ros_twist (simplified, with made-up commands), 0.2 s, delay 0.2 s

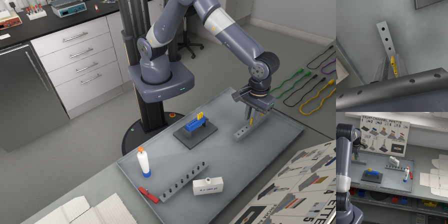R 558 184 69, 0 0 -100, -97 -26 0, 20. Base. Camera 990 -292 669, -69 25 -68, 41 91 -8

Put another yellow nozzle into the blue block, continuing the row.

twist: {linear: {x: 0.000, y: -0.002, z: 0.000}, angular: {x: 0.00, y: 0.00, z: 0.00}}
gripper: {position: 0.007}
cmd_vel: {linear: {x: 0.000, y: 0.000}, angular: {z: 0.00}}
